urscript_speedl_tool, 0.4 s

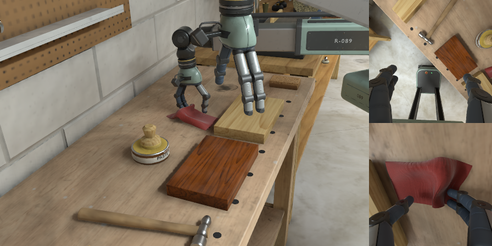R 3 587 1210, 10 99 -7, -80 12 58, 66, tips 0 -42 145, 12 41 147, -12 41 146. L 82 301 687, 0 100 0, -34 0 94, 126, tips 0 75 145, 12 -74 147, -12 -74 147. Camera 615, -2 47 88, 100 5 0

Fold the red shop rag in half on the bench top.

speedl(in_tool([0.000, 0.001, 0.009, 0.00, 0.00, 0.00]), a=5) # right
rq_move(122) # right
set_thumb([0.000, 0.000, 0.000]) # right
set_index([0.000, 0.000, 0.000]) # right
set_middle([0.000, 0.000, 0.000]) # right
speedl(in_tool([0.000, 0.000, 0.000, 0.00, 0.00, 0.00]), a=5) # left
rq_move(0) # left
set_thumb([0.000, 0.000, 0.000]) # left
set_index([0.000, 0.000, 0.000]) # left
set_middle([0.000, 0.000, 0.000]) # left
